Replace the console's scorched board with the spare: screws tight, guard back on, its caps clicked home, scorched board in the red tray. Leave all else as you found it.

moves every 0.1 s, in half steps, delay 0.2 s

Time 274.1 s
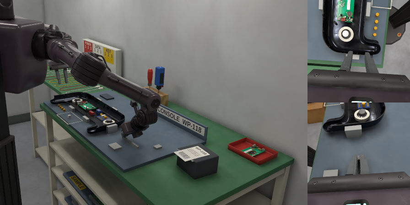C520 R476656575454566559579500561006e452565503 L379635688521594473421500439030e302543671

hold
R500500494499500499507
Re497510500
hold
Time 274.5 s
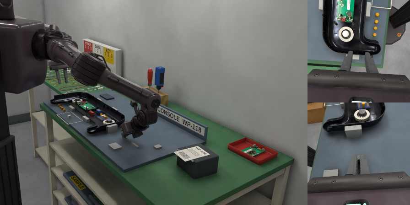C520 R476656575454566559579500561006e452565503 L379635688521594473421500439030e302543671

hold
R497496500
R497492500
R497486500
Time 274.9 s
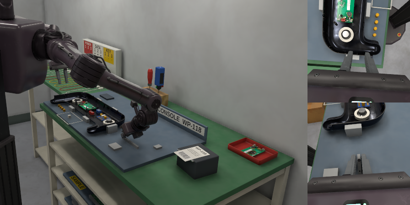C520 R476656574455567559579500561013e452566502 L379635688521594473421500439030e302543671

R496478498
R496480498
R499488499
hold
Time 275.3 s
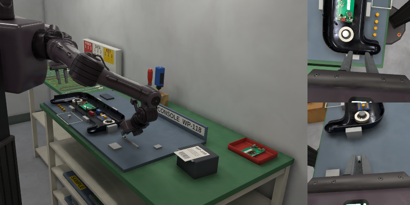C520 R476653574455567559579500561013e451565502 L379635688521594473421500439030e302543671

hold
hold
hold
R496488498
R496480498501498499500
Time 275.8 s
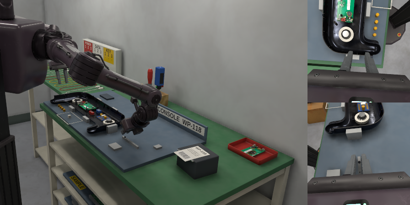C520 R476652574455567559579500561013e451564502 L379635688521594473421500439030e302543671

R496484498499486493500
R494494497495470488500
R493500498492456483500
R494500497491448478500
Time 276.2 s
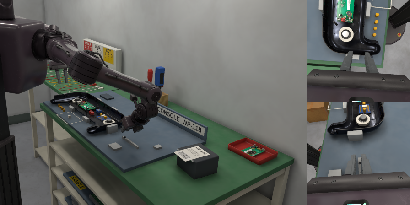C520 R476650574454568557576498564013e451562502 L379635688521594473421500439030e302543671

R494500497490444477500
R494500497490442477500
R496500496488442478500e546470550
R497500494488446478500e539464548
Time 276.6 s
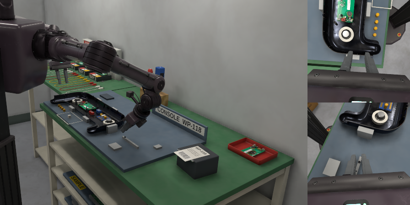C520 R475650574448579532546494588013e461555510 L379635688521594473421500439030e302543671

R497502497491452481500
R499506499494462484500e523488531
R500516497496478490500e520490530
R497526497499490496500
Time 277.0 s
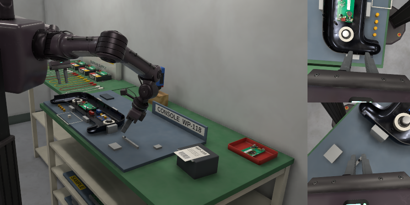C520 R475650573454588504505498600013e469548519 L379635688521594473421500439030e302543671

R499528499
R499520499
R499510499
hold
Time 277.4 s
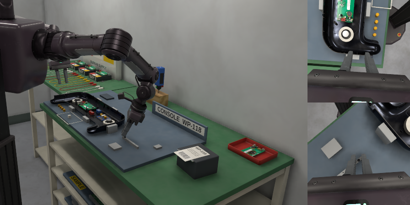C520 R475656573458591498494500600013e473547524 L379635688521594473421500439030e302543671

hold
hold
R496498498500500500487
hold
R499498499
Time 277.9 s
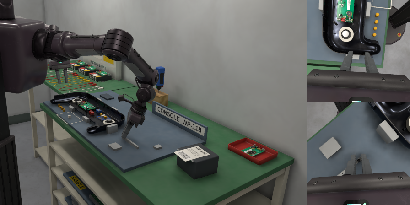C520 R475657573458591498494500600013e473548524 L379635688521594473421500439030e302543671

hold
hold
hold
hold
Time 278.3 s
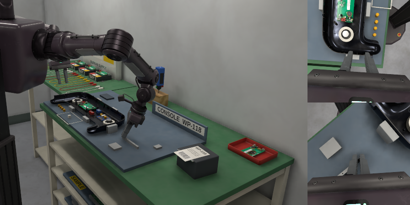C520 R475657573457590498494500600006e473548524 L379635688521594473421500439030e302543671

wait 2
R499486499
R497474503
R485466519501506499500
R472460540500512500500
R455460569500522500500
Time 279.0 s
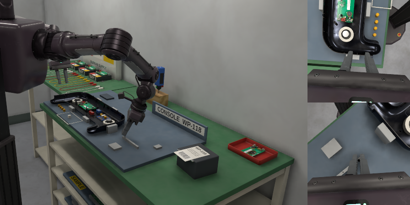C520 R475654574458591498495499600006e472547523 L379635688521594473421500439030e302543671

R440468594500530500500
R434478605500534500500
R434488608500536500500
R432494609501536501500
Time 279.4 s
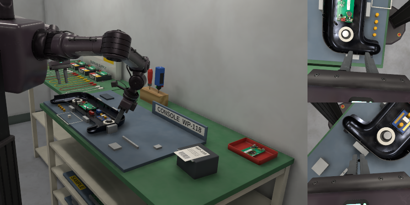C520 R464646591459591506514500599006e472548523 L379635688521594473421500439030e302543671

R432498609501536501500
R434498608500536500500
R432498609500536500500
R433498611500536500500
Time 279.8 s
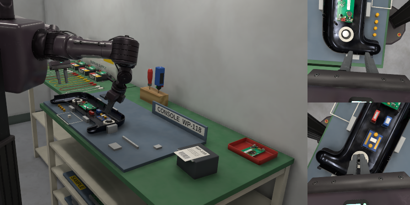C520 R450645616461591517540500592006e479554532 L379635688521594473421500439030e302543671

R434498608500536500500
R434498608501536499500
R437498605501536499500e508528615
R444504590501532501500
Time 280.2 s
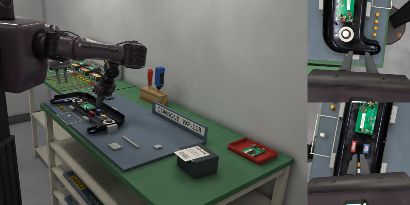C520 R435645641467591526563500577006e485562553 L379635688521594473421500439030e302543671

R458512569500524500500
R473524539500514500500
R488532517501508499500
R496530504
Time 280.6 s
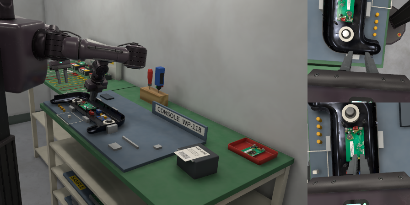C520 R424647660474591533578500563006e485568576 L379635688521594473421500439030e302543671

R499522499
R499510496
R497502497
hold
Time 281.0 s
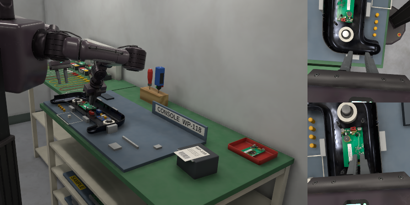C520 R424653661475591534580500561006e484571579 L379635688521594473421500439030e302543671

hold
R500504497
R500508497
R500506497
hold
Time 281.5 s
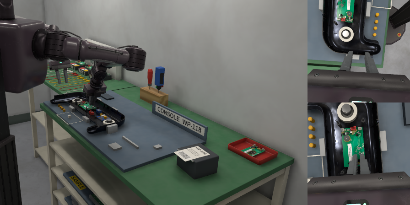C520 R424654661475591534579500561006e484572579 L379635688521594473421500439030e302543671

R499498499
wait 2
R499502499
R497508500
R496506498
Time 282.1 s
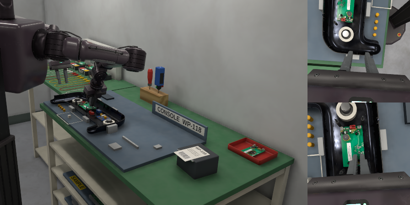C520 R424655661475591534580500561006e484572579 L379635688521594473421500439030e302543671

hold
hold
R497500497500500500510
R497500497500500500507
hold
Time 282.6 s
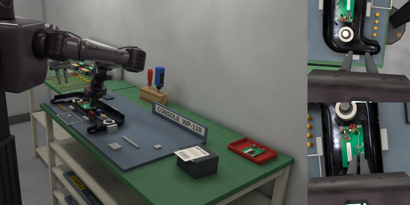C520 R424656661475591534580500561006e484572579 L379635688521594473421500439030e302543671

hold
R497494500
R497488500
R497478500
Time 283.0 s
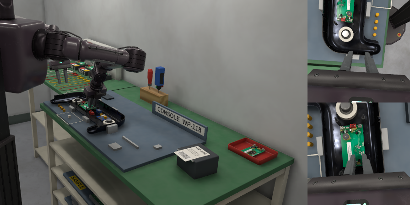C520 R424656660475591534579500561016e484572579 L379635688521594473421500439030e302543671

R499470499
R499474499
R499486499
hold
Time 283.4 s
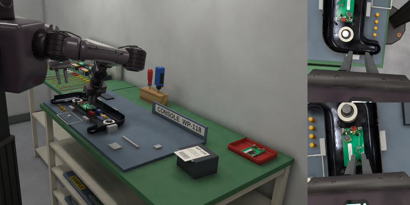C520 R424652661475591534580500561013e484571579 L379635688521594473421500439030e302543671

hold
hold
R499484499500500500540
R500466500500500500540
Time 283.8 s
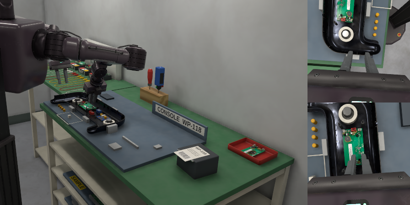C520 R424651661475591534580500561013e484571579 L379635688521594473421500439030e302543671

R511444503500506500540
R526430511500516500540
R556430528500532500540
R583440540500546500528
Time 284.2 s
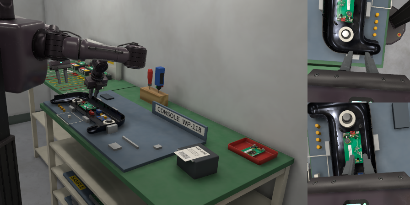C520 R426642662476591535582500558027e485568578 L379635688521594473421500439030e302543671

R601448548500556500500e501478504
R610452551500560500500
R610452551500562500500
R608454549500562500500
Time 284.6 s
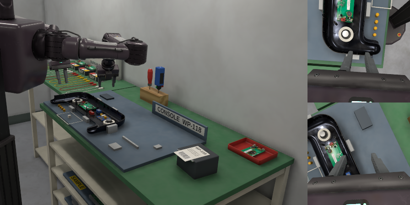C520 R443630669487591540595500530062e486564576 L379635688521594473421500439030e302543671

R610452548500562497500
R610452548500562497500e487482556
R610454548500562500500e482462560 Le506500500
R607456545500560500500e476444566
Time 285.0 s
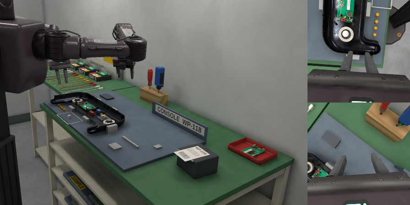C520 R471618682510591541597500476062e485561582 L379635688521594473421500439030e302543671

R603454544500558497500e467446574
R593456539500554497500e460460578
R577464530500544497500
R559472522500534497500
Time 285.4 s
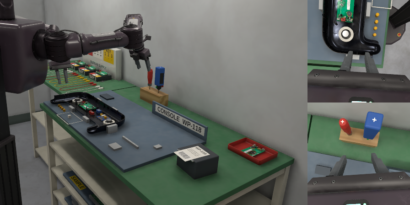C520 R495609693526591532576501436062e480551595 L379635688521594473421500439030e302543671

R538482514500522497500
R521488508500512497500
R508494503
hold
